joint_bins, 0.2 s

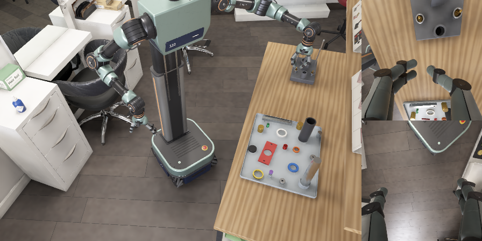R joints -49 32 119 22 -67 -34, 160 -336 817, 0 -1 -100, 64 77 -1, 126, tips 0 -75 146, 12 74 147, -12 74 147. L joints -1 69 77 -107 86 15, 396 621 1003, -2 -6 -100, 89 45 -5, 18, tips 0 18 146, 12 -17 147, -12 -17 147. Torso joints 850. Base. Camera 1190 -623 2129, -57 30 -77, 53 85 -6

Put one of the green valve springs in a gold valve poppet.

128 125 130 125 126 128 255 128 128 128 128 128 128 128 128 128 127 128 125 129 126 125 36 128 128 128 128 128 128 128 128 128 128 120 87 108
